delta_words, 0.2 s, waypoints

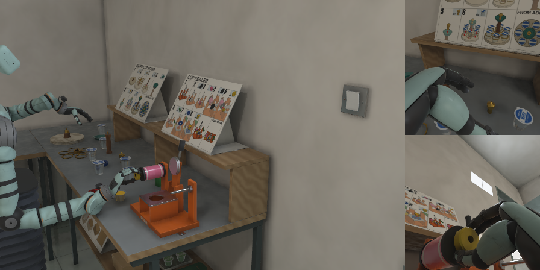R -262 581 1480, 85 0 53, 24 -88 -40, 31, tips 13 17 104, 18 61 105, 4 61 106. L -595 478 1959, 68 70 -21, -31 0 -95, 76, tips 13 5 104, 18 -83 106, 3 -84 105. Base. Camera 731, 0 27 96, 100 0 0

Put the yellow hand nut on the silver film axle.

R away 3 tipnear 5 tipright 3 open 2t500498500i500501500m500501500 L right 0 tipaway 0 open 1m500500500 B500501500
